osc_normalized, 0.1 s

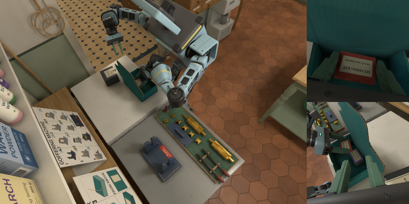R 428 -166 261, 29 77 -57, 93 -36 -1, 30. L 433 26 114, 72 -18 -67, -20 -98 6, 69. Base. Camera 764 751 1108, -26 -45 -85, -77 63 -9

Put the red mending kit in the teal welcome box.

[0.000, 0.000, 0.000, 0.000, 0.000, 0.000, 0.46, -0.008, -0.059, -0.004, 0.020, -0.020, 0.089, -0.14, 0.000, 0.000, 0.000]
